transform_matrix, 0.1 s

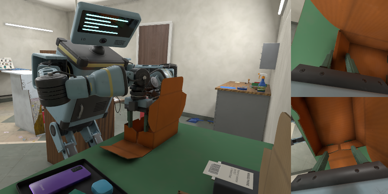R 513 -126 82, 2 1 -100, 100 3 2, 72. L 521 92 50, 50 2 -87, 2 -100 -1, 38. Base. Camera 962 -710 358, -57 80 -20, 81 59 4
right matrix: -0.029 0.999 0.023 0.513 1.000 0.029 0.005 -0.126 0.004 0.023 -1.000 0.082; gripper: 0.072
left matrix: 0.865 0.021 0.501 0.521 0.015 -1.000 0.016 0.092 0.501 -0.006 -0.865 0.050; gripper: 0.038
base: 0.000 0.000 0.000

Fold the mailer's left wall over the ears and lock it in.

right matrix: -0.030 0.999 0.021 0.512 1.000 0.030 0.001 -0.126 0.001 0.021 -1.000 0.074
left matrix: 0.866 0.021 0.500 0.522 0.017 -1.000 0.012 0.092 0.500 -0.002 -0.866 0.048; gripper: 0.037
